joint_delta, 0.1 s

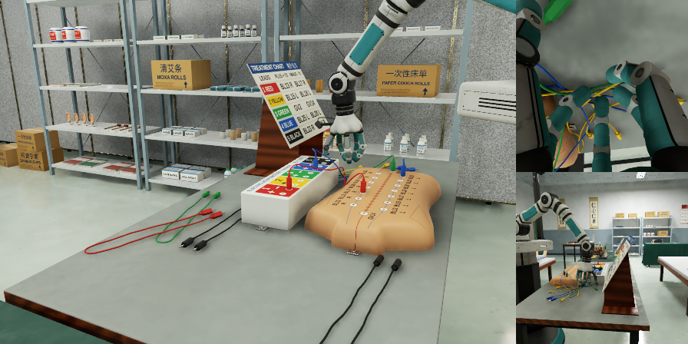R joints -29 55 87 -8 43 139, 568 255 57, -4 -13 -99, -23 -96 14, 74, tips 0 -93 146, 20 -6 147, 13 17 146, -13 17 147, -20 -7 147. Torso joints 767. Base. Camera -628 981 395, 91 -31 -27, -32 -95 -1

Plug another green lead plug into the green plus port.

R520478546574423414501t500499500i500500500m500500500r500500500l500500500
